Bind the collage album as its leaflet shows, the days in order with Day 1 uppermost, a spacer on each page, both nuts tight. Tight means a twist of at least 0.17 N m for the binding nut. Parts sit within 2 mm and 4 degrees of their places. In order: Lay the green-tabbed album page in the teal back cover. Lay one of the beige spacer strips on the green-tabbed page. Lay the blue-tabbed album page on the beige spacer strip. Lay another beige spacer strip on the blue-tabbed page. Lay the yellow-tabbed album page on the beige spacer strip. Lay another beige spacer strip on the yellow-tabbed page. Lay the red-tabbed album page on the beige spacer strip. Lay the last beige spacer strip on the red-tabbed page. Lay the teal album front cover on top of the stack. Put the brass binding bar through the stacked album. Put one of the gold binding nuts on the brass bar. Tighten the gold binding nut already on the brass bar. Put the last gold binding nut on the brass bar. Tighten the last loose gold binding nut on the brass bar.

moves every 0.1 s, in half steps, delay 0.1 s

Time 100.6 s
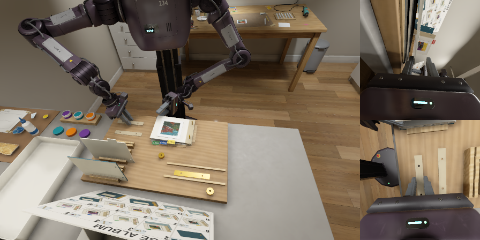C547 R429655396534594493480500402019e350562441 L462649397442494418513401498033e567620464

R571436486500554502500e528484452 L498448527e517488494
R585446484500566502500e550488424 L532434524500506500500
R594462481500570500500e570492408 L567444517500512498500
R598476480498572500500 L596468511497518494500
R599490482498572500500 L612486507495522495500
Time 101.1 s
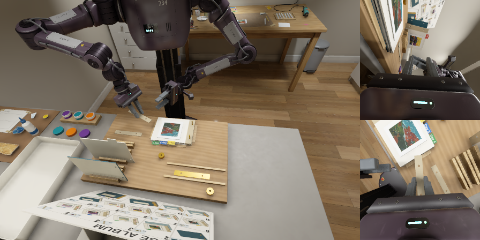C547 R450642391525594477431500427019e366559420 L469635403438495422512401497033e583606464

R603504484500572500500 L618492506495524495500
R601512486500568500500e664488419 L618494506497526492500
R595512487498566500500e671460440 L616496506497526492500
R583510488498558500500e657454466 L613494515495524495500
R572510492500550498500e636460487 L611490527495522493500
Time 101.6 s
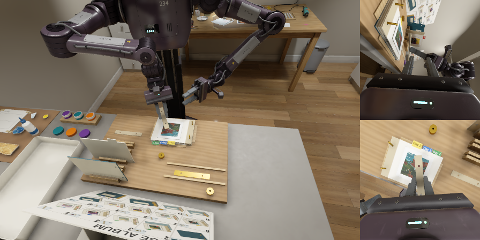C547 R477644386505594466401499483019e409554401 L502634404421497438505400498033e601575472

R556508494500542498500e605474500 L589490532497520492500
R542504496500532498500e586480506 L558492526497514496500
R530502498500524498500e562486508 L528494516498508498500
R518502498500514500500e544488508 L511498509500504498500
R510500499500506500500 L505498503
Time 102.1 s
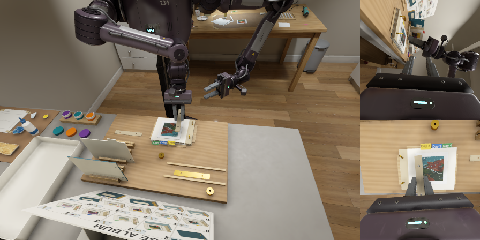C547 R491646385495594466401500515019e430548403 L520632410414500449500400500033e604563478

R502500502
hold
L496498503
hold
hold
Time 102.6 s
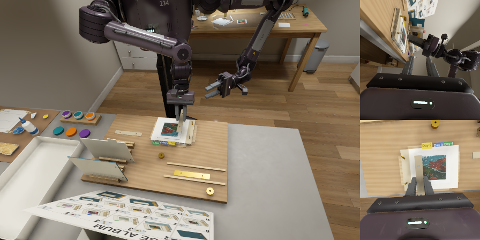C547 R491646385494594466401500517019e430548403 L521632411414500450500400500033e604563478

hold
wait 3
R494498501 L494498503
hold
hold
hold
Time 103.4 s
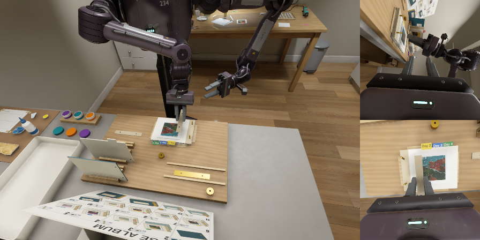C547 R491646384494594466401500517019e430548403 L520632411414500450500400500033e604563478

hold
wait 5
R504500497500502500500
R511500490
R522500481
R531500474
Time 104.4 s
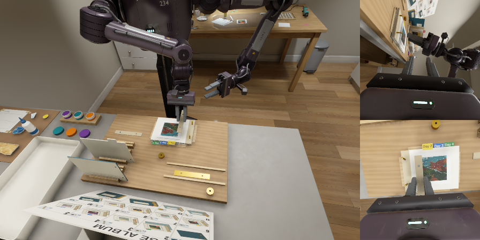C547 R493647383494594466402500517019e433549403 L520632411414500450500400500033e604563478

R534500471498500498500
R531500474498502498500
R522500481
R512500488
R503502495
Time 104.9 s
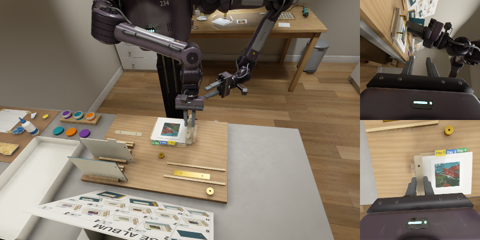C547 R501647375494594466402500518019e439550405 L520632411414500450500400500033e604563478

R500504500
R498506502
R498508502
R496510503
R496510503
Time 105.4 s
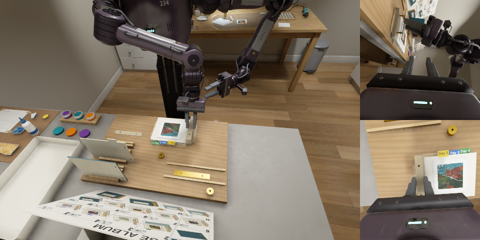C547 R502649375494594466402500518019e440552405 L520632411414500450500400500033e604563478

R496512503
R498510502
R498508502
R498506502
R498510502
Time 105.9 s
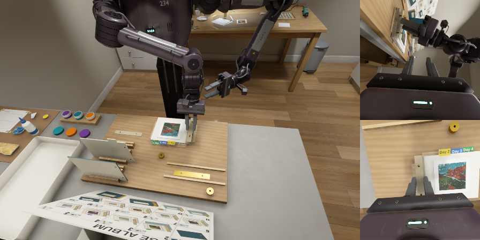C547 R502652375494594466402500518019e440554405 L520632411414500450500400500033e604563478

R498512502
R498508502
hold
hold
R496498503500500500511
hold
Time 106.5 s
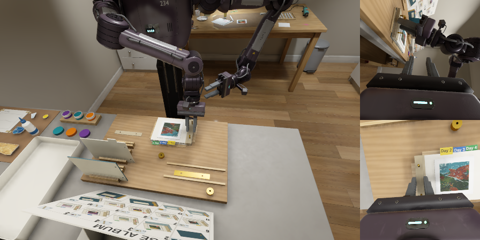C547 R502654375494594466402500518019e441555405 L520632411414500450500400500033e604563478

hold
hold
R498494502
R498478502
R492460501500496500500
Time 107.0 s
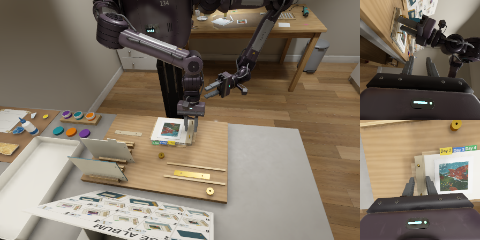C547 R502652375494594466402500518030e440554405 L520632411414500450500400500033e604563478

R463454497500484500500
R428456490498472498500e411450484
R401466485498462498500
R389474485498456498500
R387478485498452498500
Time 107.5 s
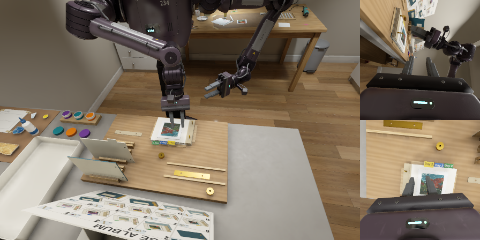C547 R482642372504593464400501490030e414542402 L520632411414500450500400500033e604563478

R385478486498452498500
R385478488498452498500e357470548
R387476487497452496500e365482561
R387476485497452496500e363512574
R385476484498452498500e374536580
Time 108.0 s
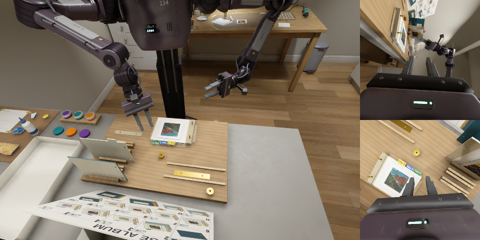C547 R451636367523592467415502447030e374537417 L520632411414500450500400500033e604563478

R384474480498452498500e404526578
R388472475498452498500e433510568 L498498500
R393468470496452499500e451514555
R394466466496452499500e471512536
R398464462498452498500e490504514
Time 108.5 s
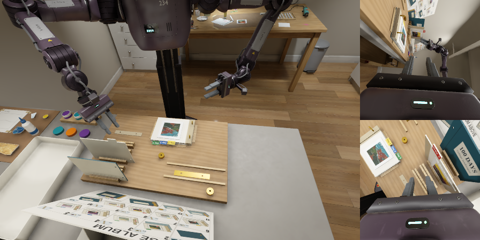C547 R421628359537590478447501415030e355542434 L520632411414500450500400500033e604563478

R401466459498452498500e505498493
R418476465498458498500e517494477
R437490470498466500500
R465510479498476500500
R488526488498486500500
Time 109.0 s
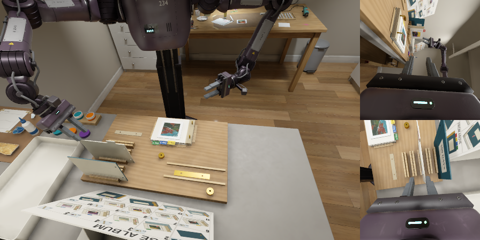C547 R401624350544589491480500402030e359541430 L520632410414500450500400500033e604563478

R503528494
R508524499
R506514501
R504506501
hold
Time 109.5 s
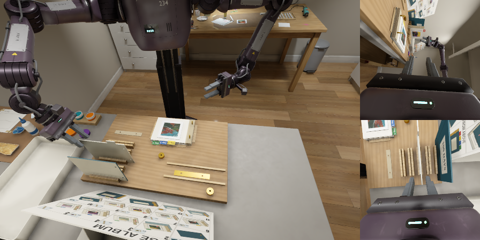C547 R402630349544590492482500402030e360543427 L520632411414500450500400500033e604563478

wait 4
R501498504
hold
hold
hold
R499500496500498500500
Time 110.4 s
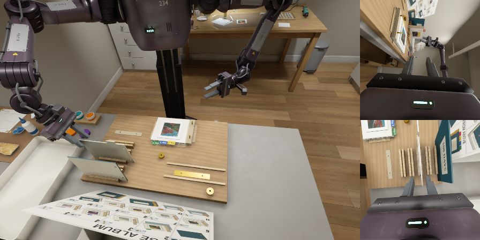C547 R403630349544590492482500402030e360543428 L520632410414500450500400500033e604563478

R498500488
R501500490
R499498496
hold
hold
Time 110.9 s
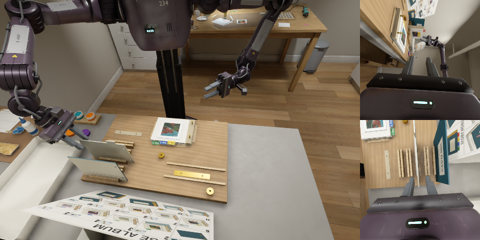C547 R402630346544590492483500402030e362543425 L520632410414500450500400500033e604563478

hold
hold
R500500502500500498470 L500500502500500500497
hold
hold
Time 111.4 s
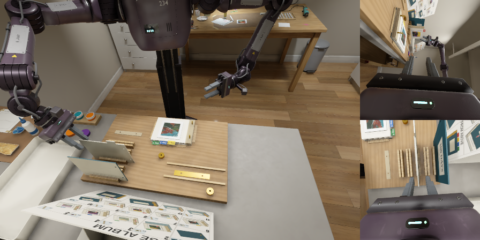C547 R402630346544589492483500402030e362544426 L520632410414500450500400500033e604563478

hold
hold
hold
hold
hold
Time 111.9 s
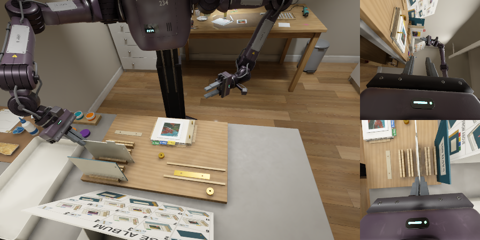C547 R403630347545589493483501401002e362544425 L520632411414500450500400500030e604563478

R497496496 L498498498
R497488496 L490492499500504500500
R497478496 L480482501500508500500
R497456496 L464468501498514500500
R500438498 L448456501498520500500
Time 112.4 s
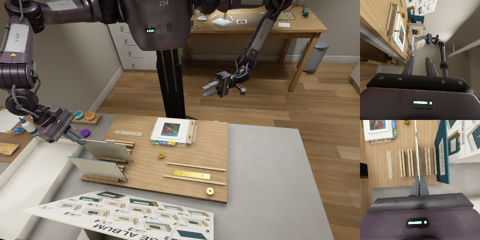C547 R402626347544589494483502401002e363542426 L516628410411500455500400500030e604562478

R509430505501504496500 L437444499500524500500
R521434521513506490500 L433440499500526500500
R548454542530512482500 L437446501500524498500
R573478561545520472500 L447454499500520498500
R587492573554524464500 L460464500500516500500
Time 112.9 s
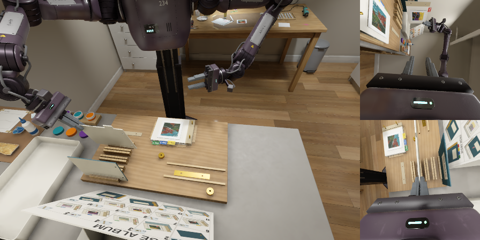C547 R412613355556583506475523406002e362539427 L499614409403500475500400500030e604562476

R591494576557526462500 L468470500500514500500
R591494576559526462500 L476478501500508500500
R591494574559526462500 L486488502500504500500
R591494572557526462500 L494494503
R589492571557526462500
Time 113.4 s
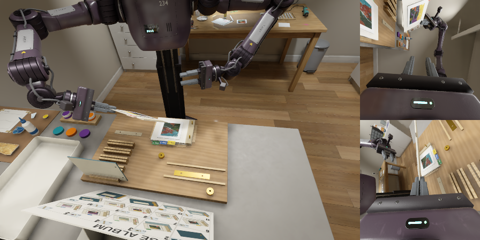C547 R437611374583549525473576441002e356556431 L493609409402500482500400500030e603564474

R582490565555526462500
R575492560550524465500
R566492551544520470500
R556492543539518474500
R545494532530516480500e495532525
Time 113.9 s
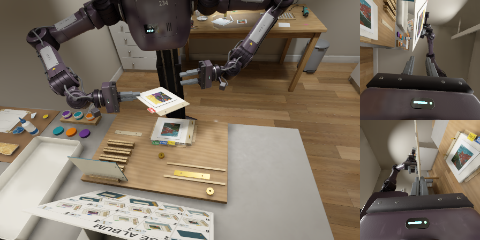C547 R457609389597512521491599486002e351574444 L493609409402500482500400500030e603564474

R534496526522512483500
R521496517514508488500 L494500501
R512498512509506493500 L486500500
R505498507505502495500 L473498498
R503500504502500498500 L463498497
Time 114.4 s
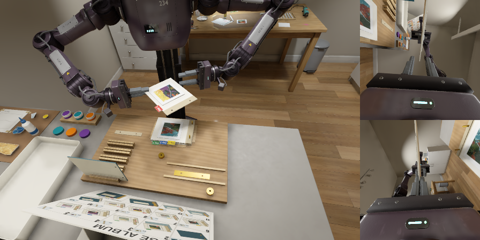C547 R463609393599500515500600500002e350578447 L490609408402500482500400500030e603566472

L457498496
L459498496
R498498502 L469498498
L482500500
L492500501
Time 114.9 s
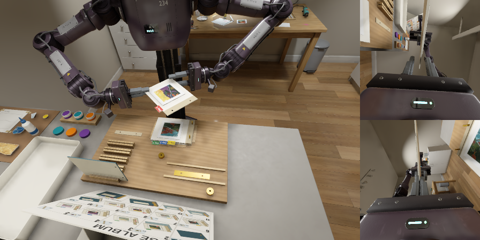C547 R463609393599500515500600500002e350578447 L481609407402500482500400500030e601572466

hold
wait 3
L503500504
hold
hold
L500498502
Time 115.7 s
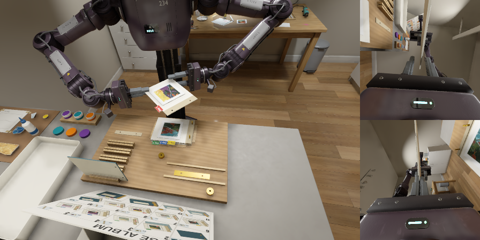C547 R463609393599500515500600500002e350578447 L481609407402500482500400500030e601572466

hold
hold
L500500502500500500470
hold
hold
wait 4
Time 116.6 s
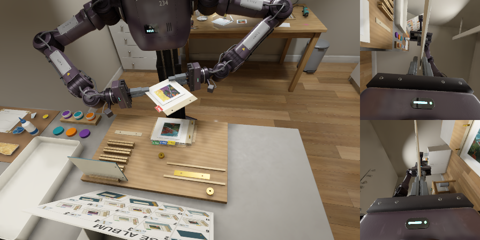C547 R463609393599500515500600500002e350578447 L481609407402500482500400500005e601572466

hold
hold
hold
R500498502500500500532
hold
hold
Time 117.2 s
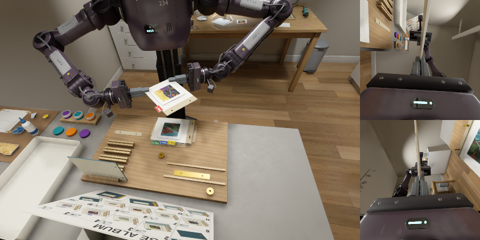C547 R463609393599500515500600499002e350578447 L481609407402499482501400500002e601572466

hold
hold
hold
R494500503
R486500500
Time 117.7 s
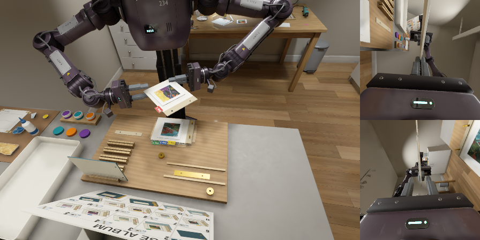C547 R462609393599500515500600500034e350578447 L481609407402500482500400500002e601572466

R469500498 L496502501500498500500
R451500495498498502500 L492508497500492502500
R447512493489494508500 L483520492501482504500
R455528494474486518500 L470532486503470506500e485540480
R465540493461480528500 L459546477503458506500
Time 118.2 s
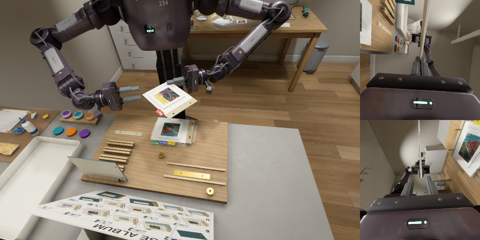C547 R451612392598508519494599490034e349573447 L477614405405498470503400499002e600577464

R470548490452476535500 L451560470503448508500
R472552490449472537500 L449568469505444509500
R472552490449470539500 L449568471505442509500
R470554490449472539500 L455566478505446507500
R470554488447472540500 L464566485505456505500
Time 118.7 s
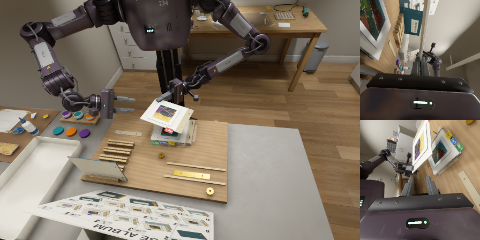C547 R442627388581551528471577443034e353563436 L464632396431494428512401498002e580609462

R470552486447472540500 L479556491505470503500
R470552484449472539500 L492538497
R471550482449472537500 L500524500
R471548480449474537500 L504512499
R473548481453476537500
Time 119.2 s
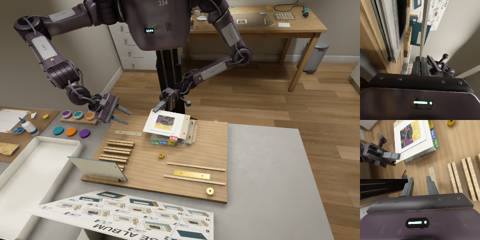C547 R434641382551585511472528408034e355558432 L461642394442494419513401497002e569618465

R473548483456478532500
R482544488467484523500
R491540495484492512500e507504491
R498528500495496505500e508500487
R500514500e505502493
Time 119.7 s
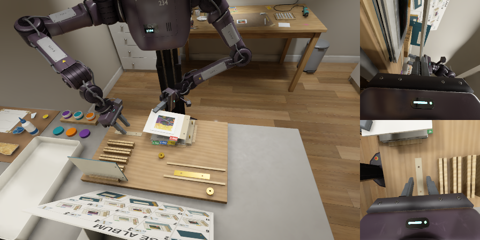C547 R429653380534594494482501402034e356558431 L461642394441494419513401497002e569618465

hold
R500500502
hold
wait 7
R505498503
hold
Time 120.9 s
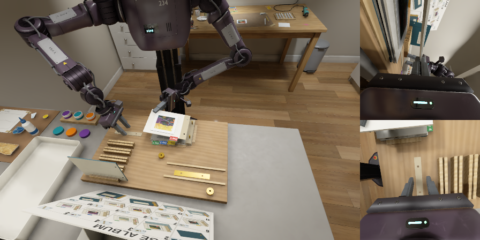C547 R429654379534594494482500402034e356558431 L461642394441494419513401497002e570618465

hold
hold
R501510506498502502500 L506500501
R501518508 L512500502
R503520508 L518500501498498500500
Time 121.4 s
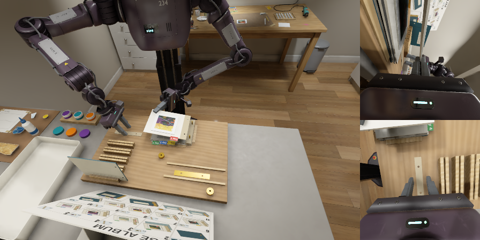C547 R429656380533594493481500402034e356559431 L462642394441494419513401497002e570618465

R503516504 L522500501
R500512502 L520500501
R500508502 L512500502
L506502503
L502504502
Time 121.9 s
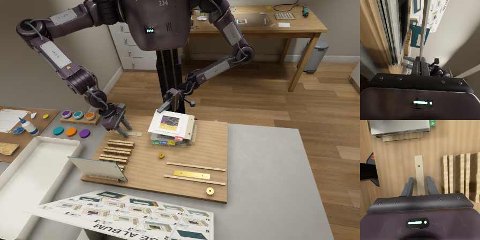C547 R430658380533594493481500402033e357560430 L466643394442494419514401498002e573616466

L502506500
L500508502
L500510502
L500512502
L500510502
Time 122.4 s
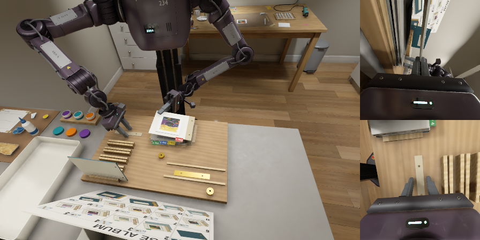C547 R430658380533594493481500402033e357560430 L466645394442494419514401498002e572617466

L502510502
L502508502
L500506502
L500506500
L500506500e497502492
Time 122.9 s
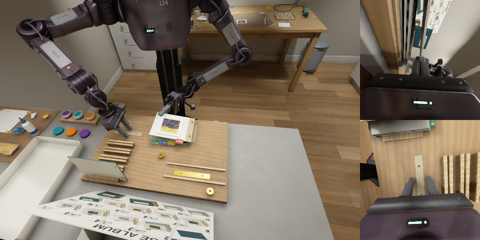C547 R430658380533594493481500402034e357560430 L466648394442494419513401498002e571618466

L500504502e499500492
hold
hold
R500502502500500500467 L500500502500500502523
hold
hold
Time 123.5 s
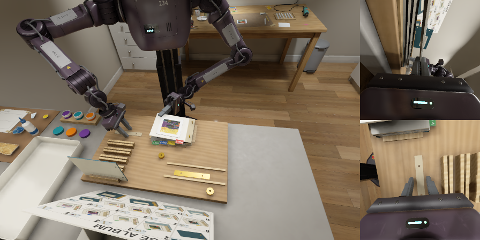C547 R430658380533594493481500402033e357560430 L466649394442493418514401498002e570618466

L500498502
hold
hold
hold
hold
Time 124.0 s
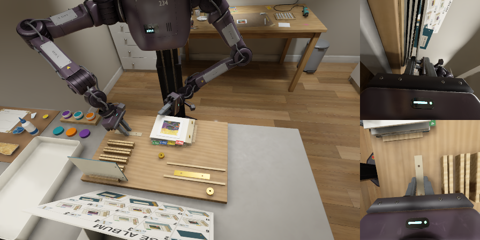C547 R429658380533594493481500402019e357560430 L466648394442493419514401498025e570618466

R503494504 L500498502
R503478504 L497498505
R515454504500514500500 L487498510
R538436509500536500500 L480498517
R558432510500556500500 L475494522
R572442508500566500500 L475484524
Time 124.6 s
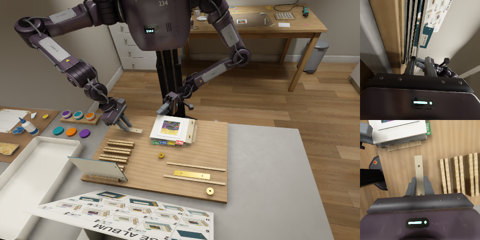C547 R435648381532594487463500407019e356558431 L462648396442493419514401498025e568620467

R583458505500570502500e554488438 L487462526500502500500e494502501
R591474502500570502500e580490418 L512436527500504498500e534476499
R597492499500572500500e605500411 L545434522499508496500e566452497
R602508496500572500500 L575456520497514496500e589426498
R600514496498570500500 L593476517497518496500
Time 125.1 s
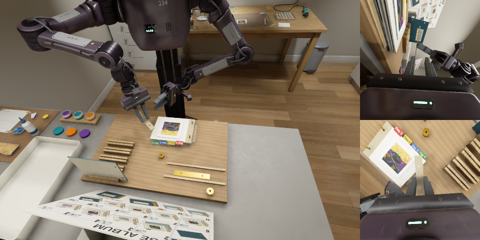C547 R458641382517594471414500449019e380557410 L466636403439494421512401498025e580610467

R594514497498564500500e651490441 L603488516497522494500
R583514499500558500500e646472462 L607492517495522495500
R568512499500550500500e630468480 L607494517495522495500
R555510501500540498500e606472493 L601494516497522492500
R542506500498532498500e587476502 L595494513497522492500
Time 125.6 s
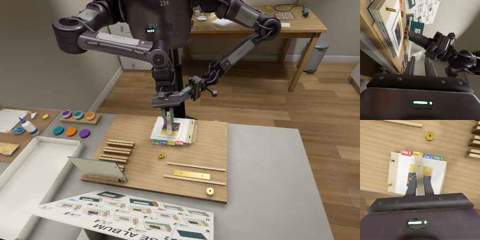C547 R482645380499594466400499501019e417552401 L495633407424496435506400498025e600580472

R528504500500524500500e565484505 L583496513497520494500
R518502501500514500500e541492504 L572496510497516496500
R508500501500508498500e523494503 L560496508497512496500
Re510500501 L547496508497510496500
L533496507498508498500
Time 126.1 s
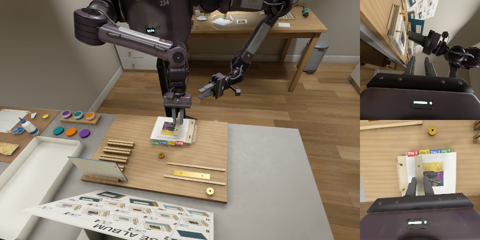C547 R488646380494594466402500518019e426549402 L516632410415499447501400500025e603565477

R498498502 L519498505
L510500503500502498500
hold
L498498502
hold
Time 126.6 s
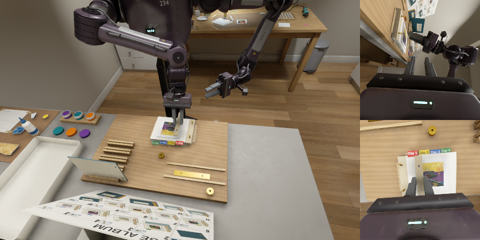C547 R488646380494594466402500517019e426549402 L521632410413500450500400500025e604563478

hold
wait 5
R494500501 L496498501
hold
L496498503
hold
